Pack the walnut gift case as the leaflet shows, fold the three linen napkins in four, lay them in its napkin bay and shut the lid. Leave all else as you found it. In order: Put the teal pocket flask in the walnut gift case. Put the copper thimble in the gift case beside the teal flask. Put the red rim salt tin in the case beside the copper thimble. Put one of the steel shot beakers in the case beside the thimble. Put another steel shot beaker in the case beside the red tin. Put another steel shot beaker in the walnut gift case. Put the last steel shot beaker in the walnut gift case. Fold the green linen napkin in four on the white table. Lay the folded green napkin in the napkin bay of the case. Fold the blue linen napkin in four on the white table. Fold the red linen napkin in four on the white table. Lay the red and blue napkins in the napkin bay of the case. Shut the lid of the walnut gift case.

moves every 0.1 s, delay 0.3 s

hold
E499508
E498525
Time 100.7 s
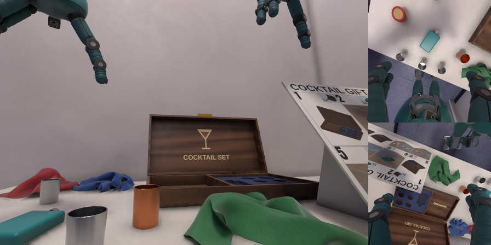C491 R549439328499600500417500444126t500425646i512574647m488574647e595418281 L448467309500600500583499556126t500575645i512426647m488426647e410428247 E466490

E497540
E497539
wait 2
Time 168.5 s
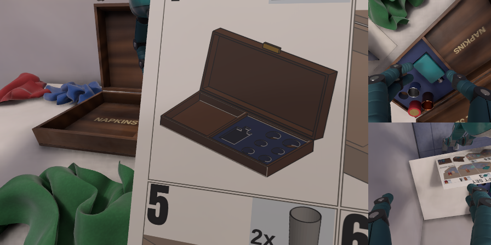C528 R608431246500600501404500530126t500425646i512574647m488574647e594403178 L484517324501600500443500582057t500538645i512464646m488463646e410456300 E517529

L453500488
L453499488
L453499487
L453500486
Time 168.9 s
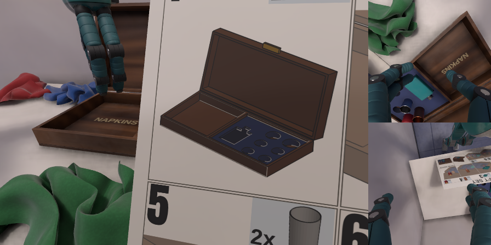C528 R608431246500600501404500530126t500425646i512574647m488574647e594403178 L463517319501600500443500582057t500538645i512464646m488463646e391454290 E517529

L453500485
L454500485
L454501484
L454501484
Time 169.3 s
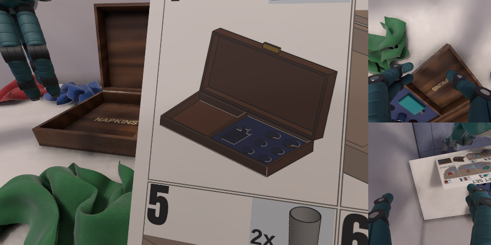C528 R608431246500600501404500530126t500425646i512574647m488574647e594403178 L443517313501600500443500582057t500538645i512464646m488463646e376450274 E517529

L454500484
L454500484
L454501483
L454501484e493489458
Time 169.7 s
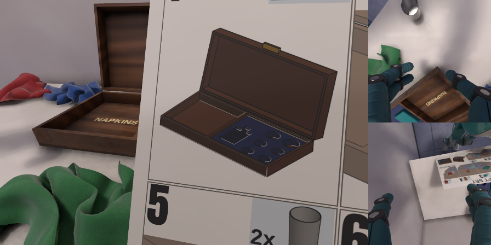C528 R608431246500600501404500530126t500425646i512574647m488574647e594403178 L422517306500600500443500582057t500538645i512464646m488463646e366444255 E517529

L454500484e495492460
L455500484
L454501484
L454501484
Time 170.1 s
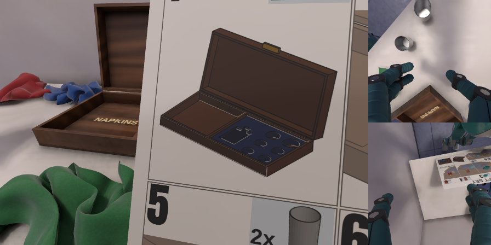C528 R608431246500600501404500530126t500425646i512574647m488574647e594403179 L402517299500600500443500582057t500538645i512464646m488463646e363439237 E517529

L454500484
L454501483
L455502484e502499479
L459506486e501502485
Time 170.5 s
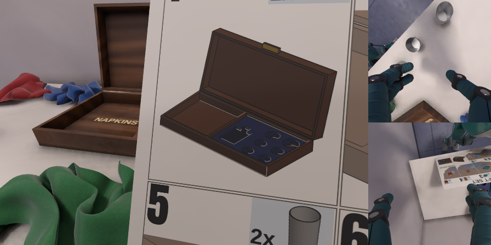C528 R608431246500600501404500530126t500425646i512574647m488574647e594403179 L382518292501600500443500582057t500538645i512464646m488463646e364435223 E517529

L466511488
L478517492
L490520496
L497516499
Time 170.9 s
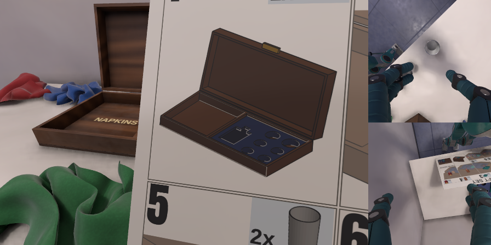C528 R608431246500600501404500530126t500425646i512574647m488574647e594403179 L364520286501600500443500582057t500538645i512464646m488463646e364435216 E517529

L499510500
L500505500
hold
hold
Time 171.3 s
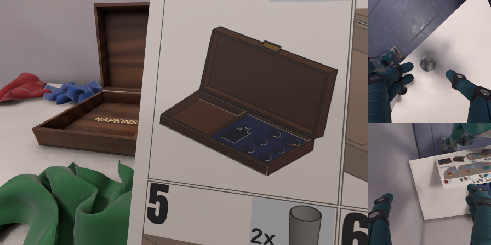C528 R608431246500600501404500530126t500425646i512574647m488574647e594403178 L360527284500600500443500582057t500538645i512464646m488463646e364435217 E517529

L500502500
L500505499
L500511498
L500516498
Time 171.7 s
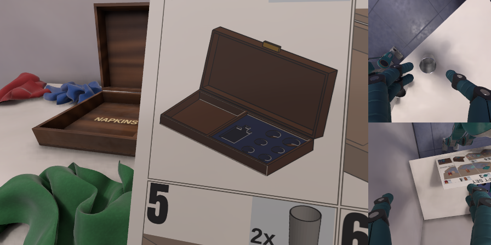C528 R608431246500600501404500530126t500425646i512574647m488574647e594403179 L360528284500600500443500582057t500538645i512464646m488463646e364435218 E517529

L500517499
L500516499
L500512500
L500508500e498504502
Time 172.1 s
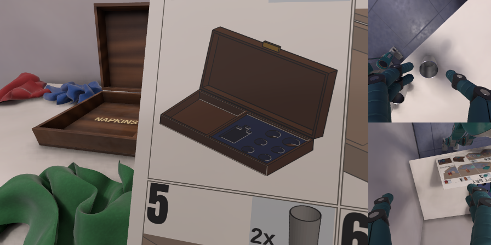C528 R608431246500600501404500530126t500425646i512574647m488574647e594403179 L360534284500600500443500582057t500538645i512464646m488463646e363435220 E517529

hold
L500501500
hold
hold
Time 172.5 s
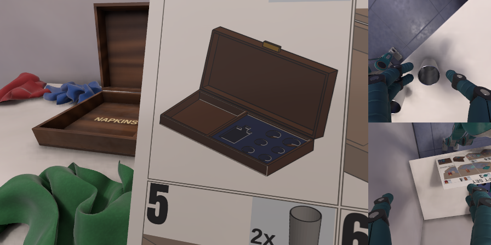C528 R608431246500600501404500530126t500425646i512574647m488574647e594403178 L360537284500600500443500582057t500538645i512464646m488463646e363437222 E517529

Lt500496500i500504500m500504500
Lt500488500i500512500m500512500
Lt500488500
Lt500488500i500512500m500512500
Lt500497500i500502500m500502500
Lt500495498i500504499m500504499
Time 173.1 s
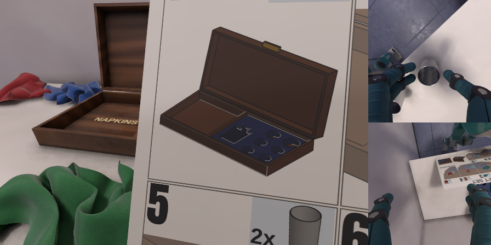C528 R608431246500600501404500530126t500425646i512574647m488574647e594403178 L360538284500600500443500582039t500529645i512472646m488472646e363437222 E517529

Lt500491497i500506498m500507498
Lt500490497i500508498m500508498
Lt500490497i500508498m500508498
Lm500508498
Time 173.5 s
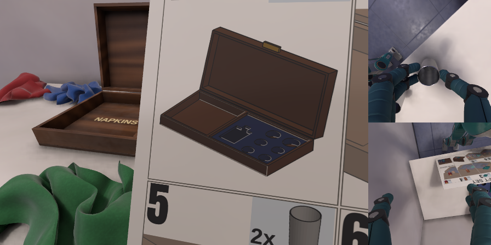C528 R608431246500600501404500530126t500425646i512574647m488574647e594403178 L360538284500600500443500582031t500524645i512476646m488476646e363437222 E517529

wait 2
L500497500
L500492500
L500485500
L500478500
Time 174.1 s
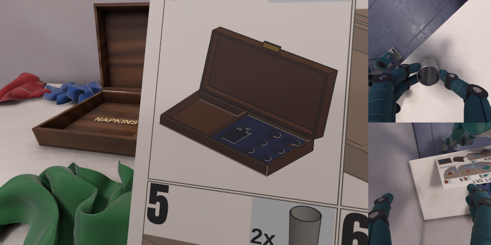C528 R608431246500600501404500530126t500425646i512574647m488574647e594403178 L360537284500600500443500582030t500523645i512477646m488476646e363437222 E517529

L501470500
L503465501
L510464504e502498489
L518467507e501500494
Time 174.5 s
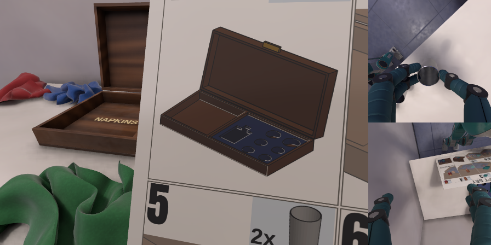C528 R608431246500600501404500530126t500425646i512574647m488574647e594403178 L360528284500600500443500582030t500523645i512477646m488476646e364435217 E517529

L530476512e500500504
L539487515e498501514
L544495517
L546499517
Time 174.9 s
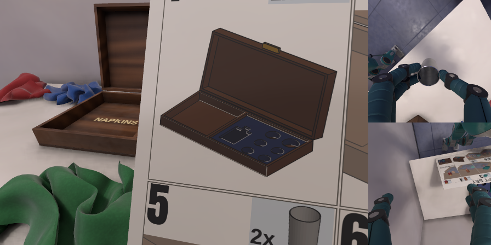C528 R608431246500600501404500530126t500425646i512574647m488574647e594403179 L367514286500600500443500582030t500523645i512477646m488476646e365434215 E517529

L546500517
L546500517
L546500517
L546500517
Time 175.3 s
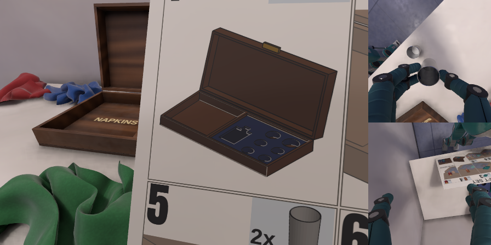C528 R608431246500600501404500530126t500425646i512574647m488574647e594403179 L387513294500600500443500582030t500523645i512477646m488476646e363435225 E517529

L545500517
L546500517
L546500518
L546500518
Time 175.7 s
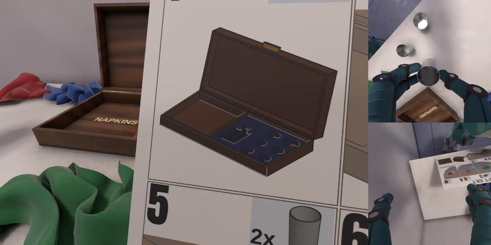C528 R608431246500600501404500530126t500425646i512574647m488574647e594403178 L407513301500600500443500582030t500523645i512477646m488476646e364439242 E517529

L546500517
L546500517e520513545
L546500517
L546500517
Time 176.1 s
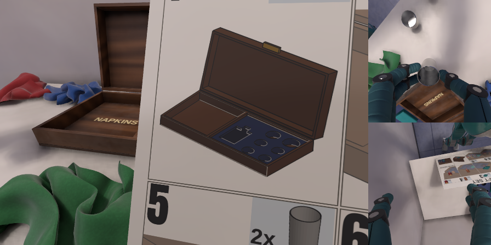C528 R608431246500600501404500530126t500425646i512574647m488574647e594403178 L427513308500600500443500582030t500523645i512477646m488476646e369446262 E517529

L546501517
L546500517
L546500516
L546500515
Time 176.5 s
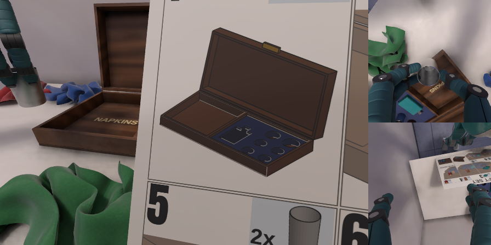C528 R608431246500600501404500530126t500425646i512574647m488574647e594403178 L447513316500600500443500582030t500523645i512477646m488476646e381451281 E517529

L547500514e540504527
L548500512
L548500510
L548500507
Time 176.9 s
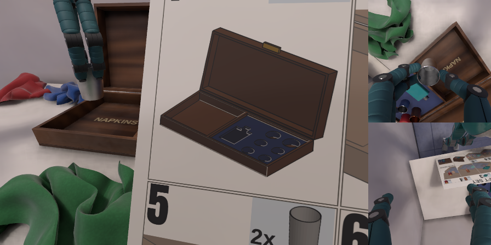C528 R608431246500600501404500530126t500425646i512574647m488574647e594403178 L467513322500600499443501582030t500523645i512477646m488476646e398455294 E517529

L548500506
L548500505
L549500503
L549500503
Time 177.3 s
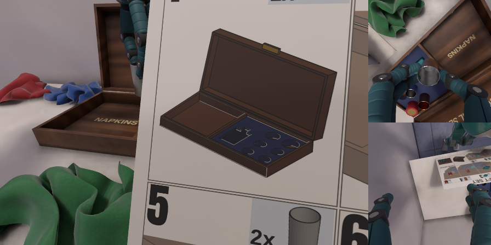C529 R608432247500600501405500530126t500425646i512574647m488574647e593403179 L488513327500600499443501582030t500523645i512477646m488476646e417457304 E517529

L549500503
L549500503
L548499503
L546501502
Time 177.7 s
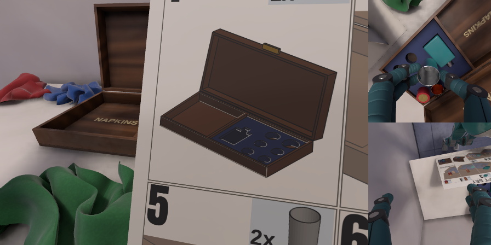C529 R608432247500600501405500530126t500425646i512574647m488574647e593403179 L509513328500600499443501582030t500523645i512477646m488476646e438458307 E517529

L539507502
L530515502
L516519501
L506520500
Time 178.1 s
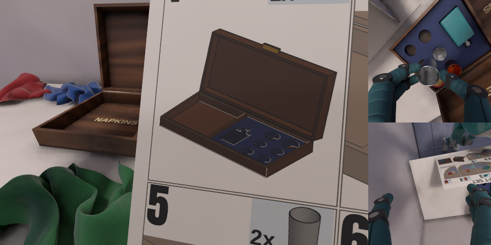C529 R608432247500600501405500530126t500425646i512574647m488574647e593403179 L529514329500600499443501582030t500523645i512477646m488476646e458459304 E517529

L501516500501500499500
L499511500
hold
hold
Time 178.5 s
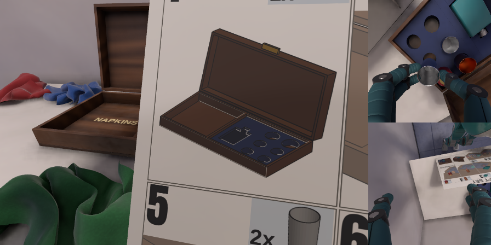C529 R609430248500600501405500530126t500425646i512574647m488574647e595402180 L534521330500600499443501582030t500523645i512477646m488476646e464462304 E517529

L500500500
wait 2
L500503500
L500506500
L500511501
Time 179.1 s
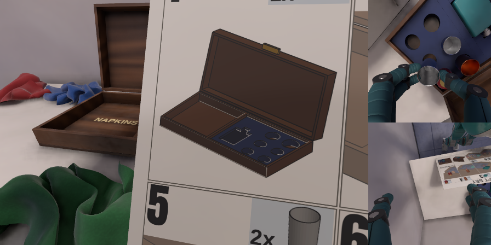C529 R608432247500600501405500530126t500425646i512574647m488574647e593403179 L533524329501600500443501582030t500523645i512477646m488476646e462464303 E517529

L500513501
L499513500
L500511500
L500510500
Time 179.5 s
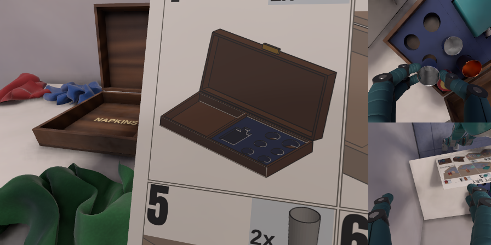C529 R608432247500600501405500530126t500425646i512574647m488574647e593403179 L533527330501600500443500582030t500523645i512477646m488476646e463467303 E517529

L500509499
L500509499
L500510500
L500509500
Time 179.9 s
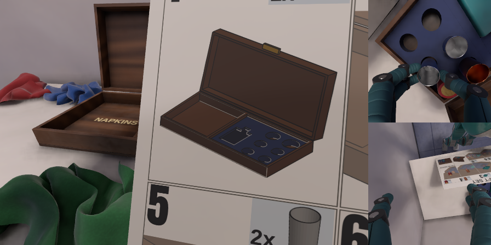C529 R608432247500600501405500530126t500425646i512574647m488574647e593403179 L533532330501600500443501582030t500523645i512477646m488476646e462469303 E517529

L500506500
L500503500
hold
hold
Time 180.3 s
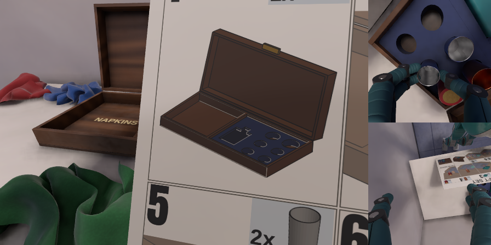C529 R608432247500600501405500530126t500425646i512574647m488574647e593403179 L533536329501600500443501582030t500523645i512477646m488476646e463471303 E517529

L500501500500500501500t500493499i500506499m500507499
Lt500498500i500502500m500502500
Lt500501500i500499500m500499500
Lt500502500i500497500m500497500
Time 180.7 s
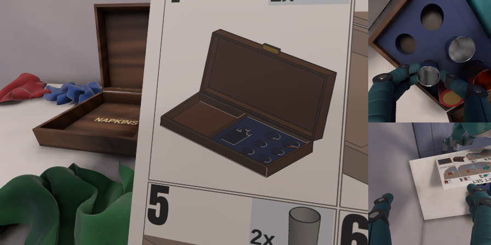C529 R608432247500600501405500530126t500425646i512574647m488574647e593403179 L533536330500600500443500582030t500524645i512477646m488477646e463471303 E517529

Lt500503500i500496500m500496500
Lt500504500i500496500m500496500
Li500496500m500497500
Lt500503500m500498500
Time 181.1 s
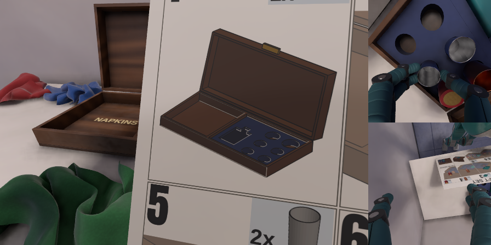C529 R608432247500600501405500530126t500425646i512574647m488574647e593403179 L533536329500600500443500582036t500527645i512474646m488473646e463471303 E517529

hold
Li500499500m500499500
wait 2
L500497500t500508500i500492500m500492500
L500492500
L500485500t500506500
L500479500
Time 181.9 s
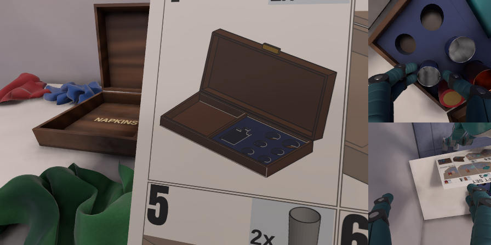C529 R608432247500600501405500530126t500425646i512574647m488574647e593403179 L533536329500600500443500582046t500532645i512469646m488469646e463471303 E517529

L500475500
L499473500
L494471500
L486473500
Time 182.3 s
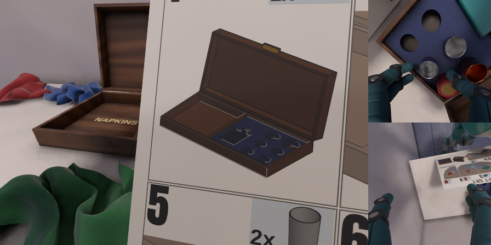C529 R608432247500600501405500530126t500425646i512574647m488574647e593403179 L533527329500600500443500582058t500538645i512463646m488463646e463466303 E517529

L473481499
L460490498
L453497498
L451499497
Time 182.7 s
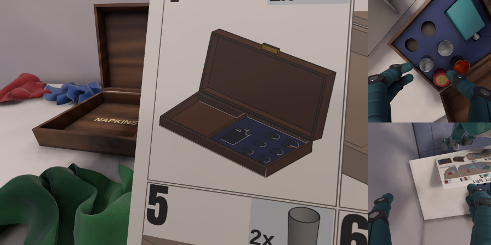C528 R609430248500600501405500530126t500425646i512574647m488574647e595402180 L528515330500600500443500582058t500538645i512463646m488463646e457459306 E517529

L451500497
L451500497
L451501497
L451500497
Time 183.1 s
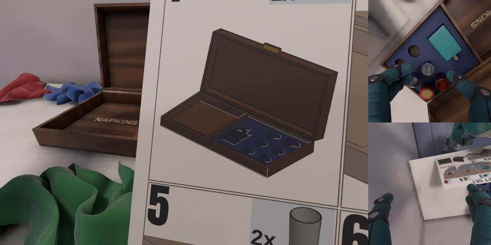C529 R608432247500600501405500530126t500425646i512574647m488574647e593403179 L506516328500600501443500582058t500538645i512463646m488463646e434459307 E517529

L451500496
L452500494
L452501491
L453500489
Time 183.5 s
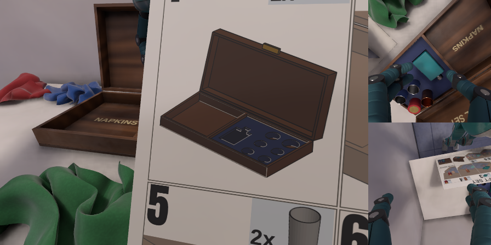C529 R608432247500600501405500530126t500425646i512574647m488574647e593403179 L484516327500600501443500582058t500538645i512463646m488463646e413458303 E517529

L454500486e458491475
L454501482499500500500e460489472
L455500479
L456501478
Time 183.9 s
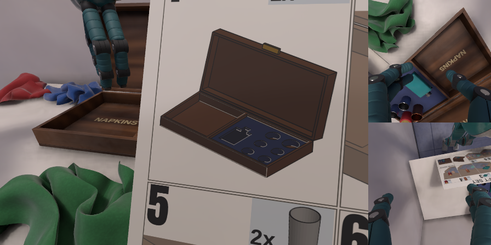C529 R608432247500600501405500530126t500425646i512574647m488574647e593403179 L464516322500600501443500582058t500538645i512463646m488463646e394456294 E517529

L457500477
L457501476
L458500477
L458500477
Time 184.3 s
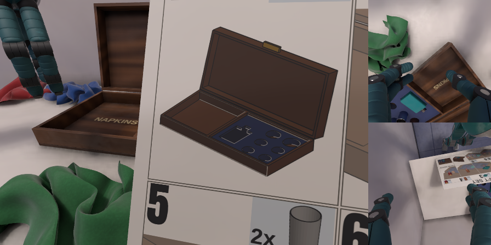C528 R608431246500600501404500530126t500425646i512574647m488574647e594403178 L445516312500600500443500582058t500538645i512463646m488463646e378451277 E517529

L457501476
L457501476
L457500476
L457500476
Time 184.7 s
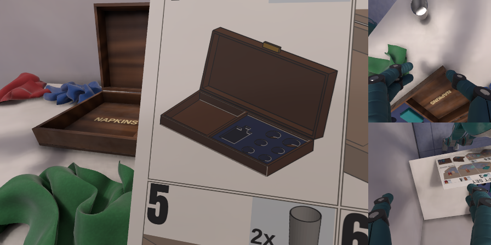C528 R608431246500600501404500530126t500425646i512574647m488574647e594403178 L426516301500600500443500582058t500538645i512463646m488463646e367444257 E517529

L457501477e496486449
L458501477
L458500477
L458501477
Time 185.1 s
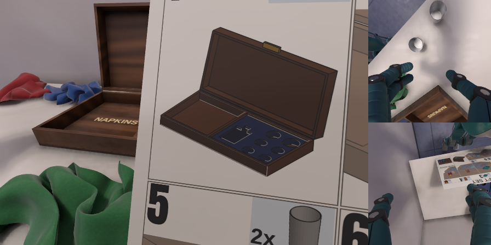C528 R608431246500600501404500530126t500425646i512574647m488574647e594403178 L407516291500600500443500582058t500538645i512463646m488463646e363437234 E517529

L463508479
L470515483
L482520490e500501494
L492521496
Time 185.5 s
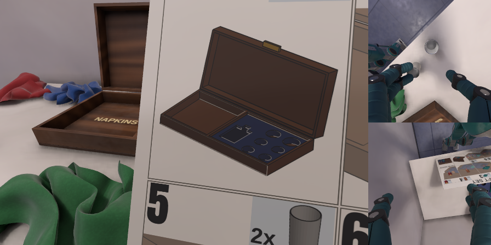C528 R608431246500600501404500530126t500425646i512574647m488574647e594403179 L390518281500600500443500582058t500538645i512463646m488463646e365432216 E517529

L498517500
L500511500
L501505500
hold
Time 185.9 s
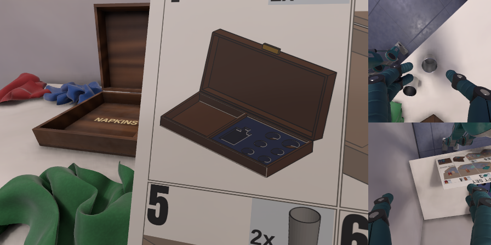C529 R608432247500600501405500530126t500425646i512574647m488574647e593403179 L384527281500600500443500582058t500538645i512463646m488463646e364433218 E517529

L500500500
hold
hold
L500502500
L500506501
